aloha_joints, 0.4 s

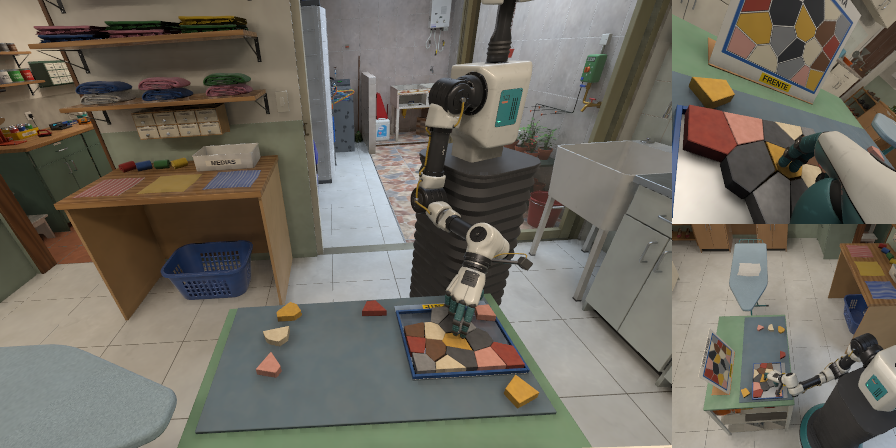R joints -3 9 95 -32 -69 65, 410 -387 45, 9 -14 -99, 53 -83 16, 70, tips 15 5 125, 24 88 125, 7 91 125, -10 40 64, -22 40 56. Torso joints 454. Base. Camera 825 -861 674, -82 29 -49, 36 93 -6
[-0.055, 0.156, 1.667, -0.565, -1.212, 1.140, 0.73, 0.015, 0.005, 0.125, 0.024, 0.088, 0.125, 0.007, 0.091, 0.125, -0.010, 0.040, 0.064, -0.022, 0.040, 0.056, 0.454, 0.000, 0.000, 0.000]

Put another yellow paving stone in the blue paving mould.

[0.013, 0.228, 1.744, -0.347, -1.324, 0.957, 0.63, 0.015, 0.010, 0.125, 0.024, 0.083, 0.125, 0.006, 0.085, 0.126, -0.010, 0.040, 0.065, -0.021, 0.039, 0.059, 0.454, 0.000, 0.000, 0.000]
